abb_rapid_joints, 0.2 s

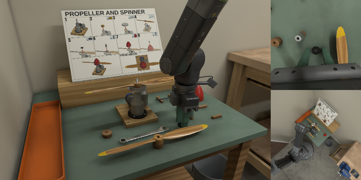R joints -18 52 101 0 27 -63, 485 68 12, 0 0 -100, -99 17 0, 34. Torso joints 494. Base. Camera 17 411 396, 85 -32 -42, -35 -94 -1
MoveAbsJ [-17.7,51.6,101.4,0.4,26.9,-63.0], vmax, fine, tool0;
g_MoveTo 34.3;
Set_torso [493.9];
Set_base [0.0,0.0,0.0];

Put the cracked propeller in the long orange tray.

MoveAbsJ [-17.6,50.6,101.5,0.4,27.8,-63.0], vmax, fine, tool0;
Set_base [0.1,0.0,0.0];
